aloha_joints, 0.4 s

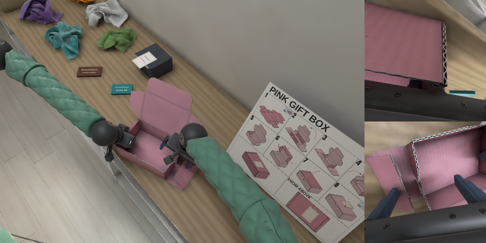R joints 93 48 -116 110 -83 51 -131, 699 -154 73, -4 34 -94, -13 93 35, 110. L joints 73 36 -102 121 -145 84 -79, 668 61 23, 51 8 -86, -14 99 1, 11. Torso joints 801. Base. Camera 310 -502 1037, 45 36 -82, 63 -78 0
[1.269, 0.628, -1.779, 2.104, -2.532, 1.467, -1.370, 0.10, 1.629, 0.831, -2.018, 1.926, -1.443, 0.891, -2.294, 1.00, 0.801, 0.000, 0.000, 0.000]

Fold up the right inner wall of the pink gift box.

[1.260, 0.622, -1.790, 2.096, -2.569, 1.466, -1.356, 0.07, 1.644, 0.827, -2.068, 1.907, -1.546, 0.962, -2.250, 1.00, 0.800, 0.000, 0.000, 0.000]
